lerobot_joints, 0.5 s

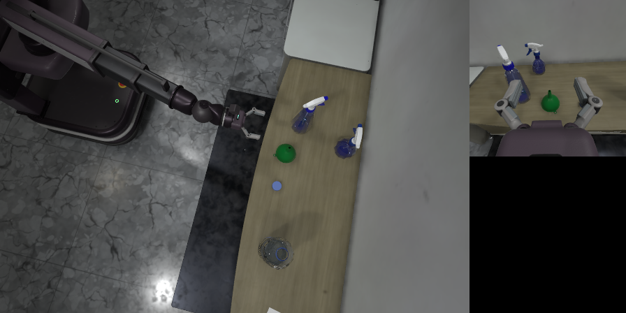R joints 16 130 108 73 -17 106, 935 -194 253, 100 1 -9, 1 -100 0, 70. Torso joints 270. Camera 925 -548 1177, -6 25 -97, 97 23 0
{"j1.pos": 15.9, "j2.pos": 130.5, "j3.pos": 107.8, "j4.pos": 73.4, "j5.pos": -17.3, "j6.pos": 106.0, "grip.pos": 100, "t1.pos": 269.6}

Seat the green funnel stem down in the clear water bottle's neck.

{"j1.pos": 15.9, "j2.pos": 130.3, "j3.pos": 107.6, "j4.pos": 76.4, "j5.pos": -17.1, "j6.pos": 103.1, "grip.pos": 100, "t1.pos": 211.7}
